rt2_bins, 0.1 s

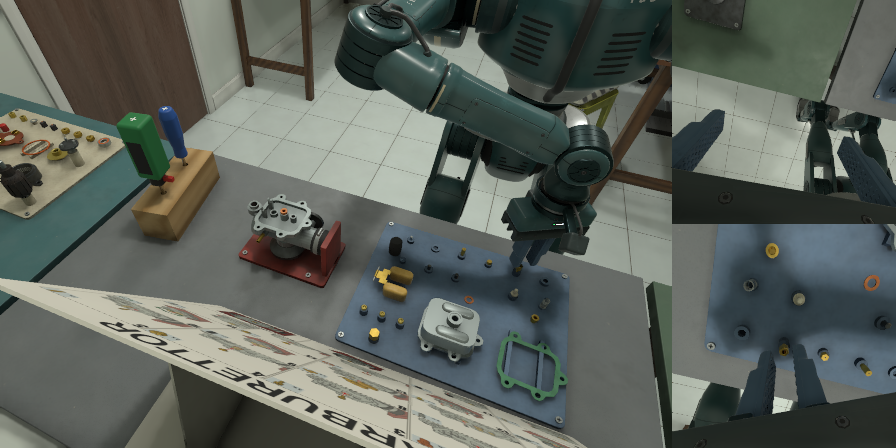R 365 25 46, 0 0 -100, 47 -88 0, 18. L 331 366 308, 0 0 -100, 0 -100 0, 110. Base. Camera 861 -113 563, -63 -25 -73, -37 93 0

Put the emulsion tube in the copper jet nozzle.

0 128 128 125 129 128 128 212 128 128 128 128 128 128 0 128 128 128
